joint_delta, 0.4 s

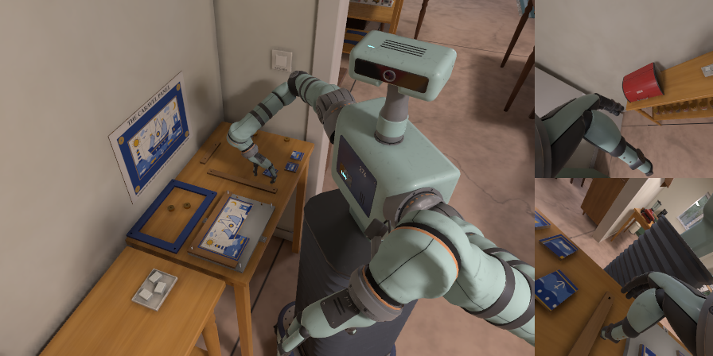R joints -11 76 -17 107 132 -102 -93, 187 -414 66, 1 1 -100, -70 71 0, 60, tips 13 3 105, 18 76 105, 4 75 105. L joints -12 114 53 95 140 -105 55, 377 414 575, 0 0 -100, -100 0 0, 81, tips 13 10 103, 18 -89 104, 3 -90 105. Torso joints 333. Base. Camera 511 601 1092, -23 -68 -70, -95 31 0

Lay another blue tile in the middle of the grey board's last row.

R343536597421522521340501t500500499i500500500m500500500 L500501500500499501500500 B500500500
